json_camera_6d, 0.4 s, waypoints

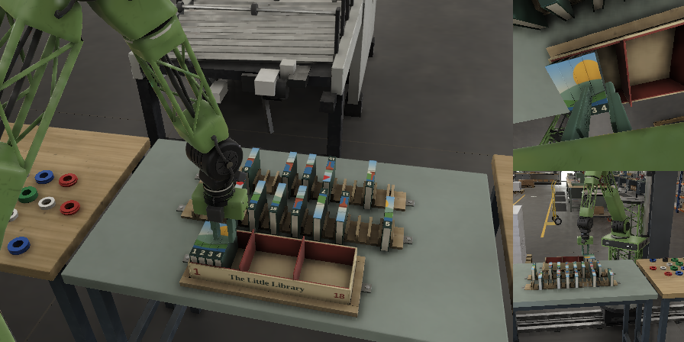R -72 155 1194, 5 79 61, 97 12 -24, 25. Base. Camera 933, -6 -79 -61
{"arm": {"position": [-0.072, 0.155, 1.194], "rotation": [0.257, -0.600, 0.758, 0.965, 0.116, -0.235], "gripper": 0.025}, "base": [0.000, 0.000, 0.000]}

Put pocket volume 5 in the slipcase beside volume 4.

{"arm": {"position": [0.072, 0.121, 1.203], "rotation": [0.257, -0.600, 0.758, 0.965, 0.115, -0.236], "gripper": 0.044}, "base": [0.000, 0.000, 0.000]}
